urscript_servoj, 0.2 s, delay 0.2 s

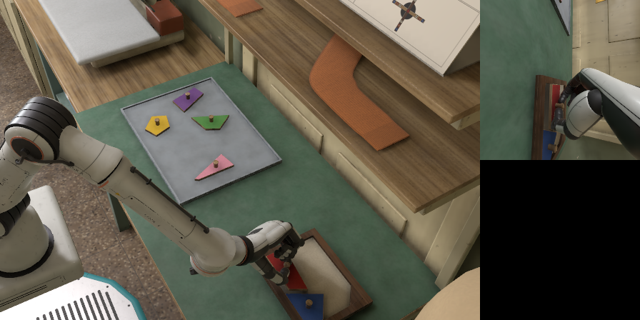R joints 44 29 106 -84 -44 17, 638 -375 839, 48 -45 -75, 69 72 0, 3, tips 24 47 154, 26 80 157, 9 62 101, -14 58 90, -30 56 82. Torso joints 435. Camera 197 -930 1980, 32 60 -73, 88 -47 0
servoj([0.7751, 0.5092, 1.8514, -1.4579, -0.7676, 0.2970])
rq_move(250)
set_thumb([0.024, 0.047, 0.154])
set_index([0.026, 0.080, 0.157])
set_middle([0.009, 0.062, 0.101])
set_ring([-0.014, 0.058, 0.090])
set_little([-0.030, 0.056, 0.082])
set_torso([0.435])

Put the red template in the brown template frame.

servoj([0.7727, 0.5191, 1.8623, -1.4152, -0.7583, 0.2491])
rq_move(252)
set_thumb([0.024, 0.048, 0.154])
set_ring([-0.014, 0.058, 0.091])
set_little([-0.030, 0.055, 0.082])
